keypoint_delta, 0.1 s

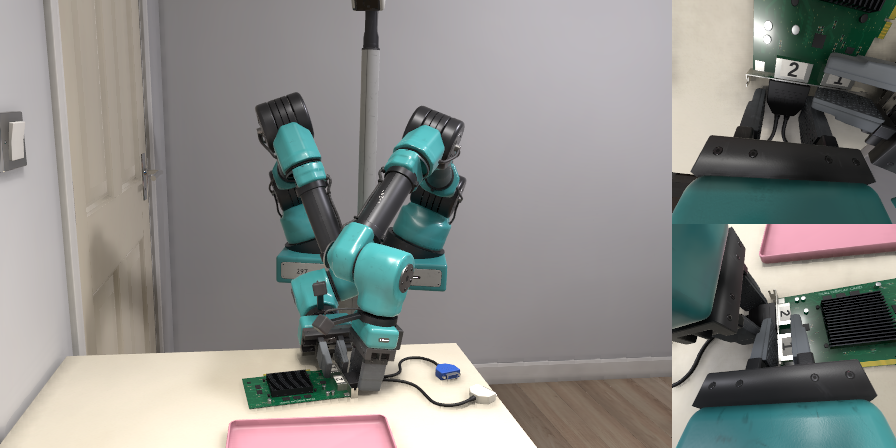R 7 461 945, 24 39 -89, -96 -1 -27, 18. L 58 469 922, -16 99 -4, -26 0 97, 43. Camera 486, 0 21 98, 100 -2 0

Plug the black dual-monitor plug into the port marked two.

R500499499482502497518502507 L500500500498500507502500493
